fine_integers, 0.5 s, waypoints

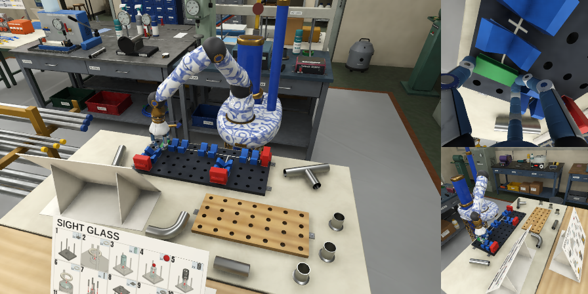R 362 -328 34, 3 -6 -100, 100 -2 3, 46, tips 0 -76 145, 7 5 146, -4 5 150. Base. Camera 1297 224 818, -77 -21 -60, -25 97 -1
36227,-32834,3430,21981,21532,-269,4554,0,-7641,14516,741,497,14588,-437,544,15002,0,0,0

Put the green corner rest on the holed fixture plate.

36226,-32853,3471,21982,21533,-271,6280,0,-7827,14862,1913,1125,14485,-1535,1033,15015,3,15,1
